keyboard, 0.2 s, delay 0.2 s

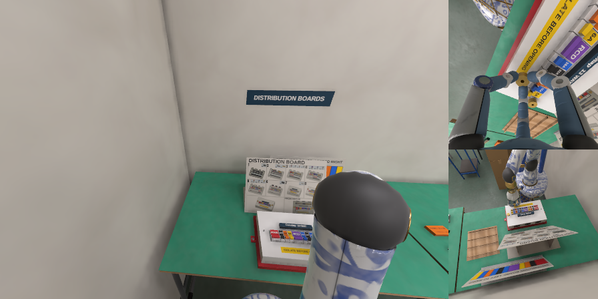R 387 607 299, -1 100 1, 6 -1 100, 19, tips 0 -18 146, 14 8 145, -15 8 145. Base. Camera 721, 0 51 86, 100 0 0

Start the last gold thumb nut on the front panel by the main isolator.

> a20 r1 w8 i1 q15 x15
